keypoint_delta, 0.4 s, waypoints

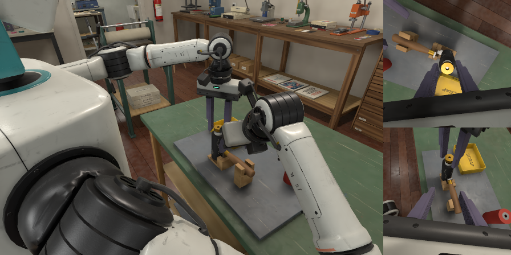R 101 378 487, -12 75 64, 98 0 19, 60. L 71 403 617, 0 100 0, -89 0 46, 42. Base. Camera 550, -2 54 84, 100 4 0

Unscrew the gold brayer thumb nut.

R500500500 L500500500541500489459500512 B500500500
